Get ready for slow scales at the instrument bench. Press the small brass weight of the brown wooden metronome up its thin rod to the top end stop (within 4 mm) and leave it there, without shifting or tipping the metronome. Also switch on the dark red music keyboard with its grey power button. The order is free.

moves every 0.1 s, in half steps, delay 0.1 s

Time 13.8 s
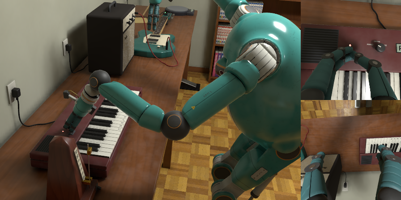C529 R507614648500600500483500402126t500425646i512574647m488574647e567569692 L431682525451586509518500598000t500505644i512497646m488497646e522648482

L500500500t500499500i500501500m500501500
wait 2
Lt500498499m500501500
hold
L500502500
L501496502
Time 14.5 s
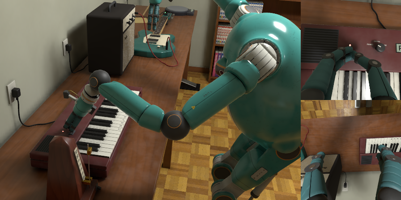C529 R507614648500600500483500402126t500425646i512574647m488574647e567569692 L431682525451587509518500598000t500506645i512497646m488497646e522648482

L501478502
L503458500t500501500i500499500m500499500
L509438498t500520506i500479506m500479506
L513428497t500548507i500450506m500450506
L517426496t500560501i500443502m500443502e491476492
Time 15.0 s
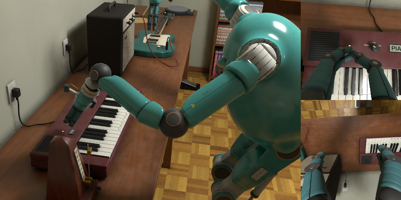C529 R507614648500600500483500402126t500425646i512574647m488574647e567569692 L432673525451587509518500598001t500510647i512492648m488492648e521645481

L520430496t500545495i500458497m500457497e492478494
L521440497t500528492i500471493m500471493e494480492
L517448496
L514460498
L512470498
